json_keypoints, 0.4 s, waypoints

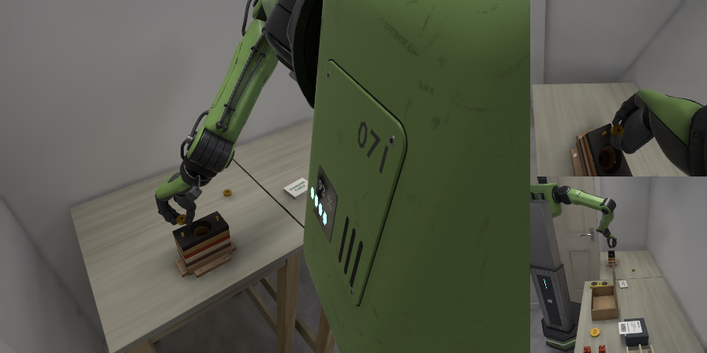R 281 -429 158, -6 -1 -100, 87 -49 -5, 17, tips 15 32 124, 24 64 125, 6 65 125, -10 43 55. Base. Camera 191 116 686, -15 -77 -62, -98 20 -2
{"arm": {"points": [288.5, -427.9, 277.4, 265.1, -420.2, 158.5, 297.4, -438.4, 156.8], "thumb": [15.1, 32.1, 123.6], "index": [23.5, 63.9, 124.8], "middle": [5.7, 64.6, 124.7], "ring": [-10.0, 43.1, 55.3]}, "base": [0.0, 0.0, 0.000]}

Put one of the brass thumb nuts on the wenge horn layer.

{"arm": {"points": [288.4, -427.3, 277.2, 271.4, -423.2, 158.0, 290.9, -434.2, 156.9], "thumb": [15.1, 47.9, 118.6], "index": [22.9, 60.2, 123.9], "middle": [5.5, 53.3, 119.9], "ring": [-10.0, 42.9, 55.7]}, "base": [-1.1, 0.0, 0.020]}
